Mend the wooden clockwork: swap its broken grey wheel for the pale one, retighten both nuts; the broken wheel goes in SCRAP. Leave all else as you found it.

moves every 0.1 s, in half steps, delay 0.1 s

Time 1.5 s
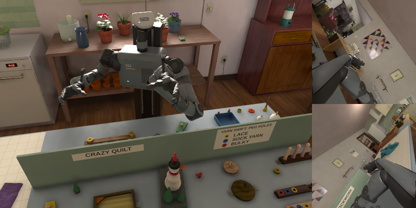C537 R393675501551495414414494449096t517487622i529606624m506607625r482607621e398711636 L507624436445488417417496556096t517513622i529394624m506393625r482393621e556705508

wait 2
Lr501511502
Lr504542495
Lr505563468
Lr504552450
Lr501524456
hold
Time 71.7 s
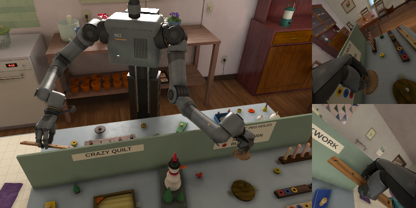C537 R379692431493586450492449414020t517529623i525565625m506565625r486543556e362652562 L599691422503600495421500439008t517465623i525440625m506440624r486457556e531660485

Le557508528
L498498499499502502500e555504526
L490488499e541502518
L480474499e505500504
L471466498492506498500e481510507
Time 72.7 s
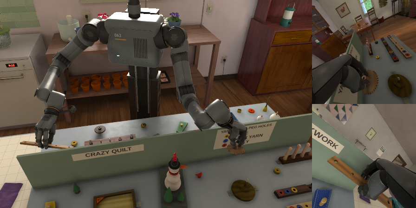C537 R379692431493586450492449414020t517529623i525565625m506565625r486543556e363652562 L587679421509598482412499452008t517465623i525440625m506440624r486457556e540668498

L431468504479524486500t501482494i499510497
L428468505479526486500
L428470505479526486500e490518551
L428470507480526488500e495514548
L425470508488530490500e496510536
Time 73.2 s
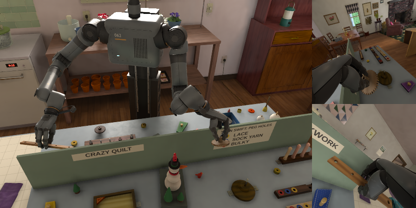C537 R379692431493586450492449414020t517529623i525565625m506565625r486543556e363652562 L567670422515590460403505474008t517465624i525440625m506440624r486457556e535674512

L423468508496534493500e498506522
L422466505502536494500
L421466507504536495500
Ri499488496 L418468510502532494500
L413472513501528496500
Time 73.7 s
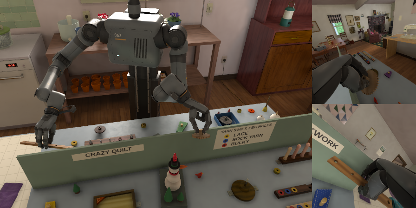C537 R379692431493586450492449414020t517529623i525565625m506565625r486543556e363652562 L545661423507588453401511506008t517465624i525440625m506440624r486457556e533676518

L413478515501530496500e493500502
L417486516502534494500e502502509
L418494519502536494500e502504515
L416498520499538496500e501504517
L413500523499538496500e501504517
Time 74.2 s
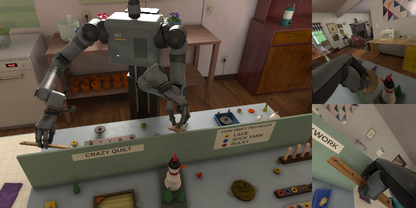C537 R379692431493586450492449414020t517529623i525565624m506565625r486543556e363652562 L521656428498588453408517535008t517465624i525440625m506440624r486457556e532676519

L410506525499536496500e501502517
L411512527499536496500e505502518
L411516529499536496500e507502519
L412524532499536498500e509502521
L414532532499534496500e513502522
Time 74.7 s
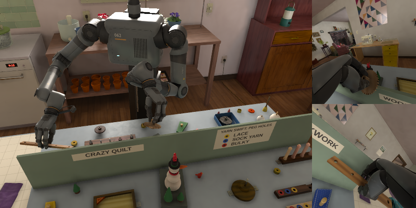C537 R379692431493586450492449414020t517529623i525565624m506565625r486543556e363652562 L495659435487588455427522564008t517465624i525440625m506440624r486457556e533677524

L421540532504532493500e505500512
L429544530512530487500e496500501
L434548529517528484500e490500493
L436548528519528484500
L436548528519528484500
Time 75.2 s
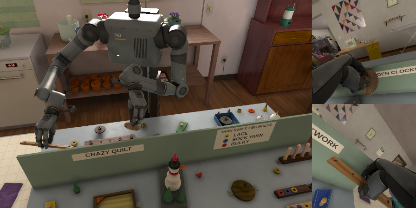C537 R379692431493586450492449414020t517529623i525565624m506565625r486543556e363651562 L474670444484593467451522584008t517465624i525440625m506440624r486457556e533677526

L436550530517528484500
L436550530517530484500
L436548530517530482500
L436548530517528482500
L434550529517528484500e470496481
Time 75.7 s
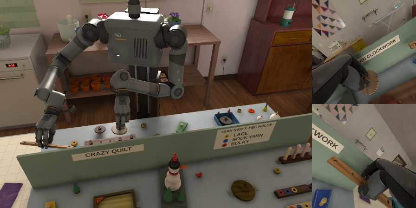C537 R379692431493586450492449414020t517529623i525565624m506565625r486543556e363651562 L457685453494599486479512597008t517465624i525440625m506440624r486457556e526677523

L436554528516526486500e472496482
L443556526514522487500t503482494
L464550517508514492500
L488538507
L499524502
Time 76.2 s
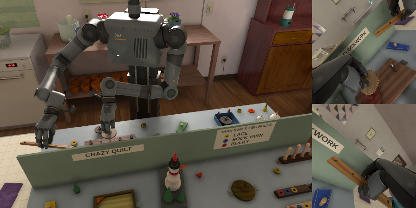C537 R379692431493586450492449414020t517529623i525565624m506565625r486543556e363652562 L442699460506600500500500600008t517465624i525440625m506440624r486457556e519676519

L502512501t502486495i499508497m500507497
Rt503521493 Lt501487496i499507497m500506497
hold
Lt501487496m500506498
hold
